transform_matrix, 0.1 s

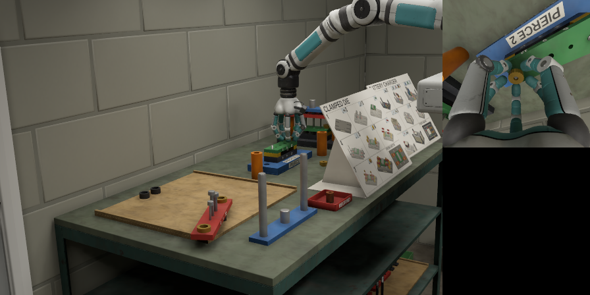R 744 -183 88, 1 0 -100, 99 13 1, 36, tips 0 -26 146, 25 -8 146, 15 21 146, -16 21 146, -25 -8 146. Base. Camera -247 1588 544, 58 -78 -23, -81 -58 -4
matrix: -0.131 0.991 0.008 0.744 0.991 0.131 -0.003 -0.183 -0.005 0.008 -1.000 0.088; gripper: 0.036; thumb: 0.000 -0.026 0.146; index: 0.025 -0.008 0.146; middle: 0.015 0.021 0.146; ring: -0.016 0.021 0.146; little: -0.025 -0.008 0.146
base: 0.000 0.000 0.000

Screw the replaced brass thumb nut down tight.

matrix: -0.375 0.927 0.008 0.745 0.927 0.375 -0.001 -0.183 -0.004 0.007 -1.000 0.088; thumb: 0.000 -0.026 0.147; ring: -0.015 0.021 0.146; little: -0.025 -0.008 0.147
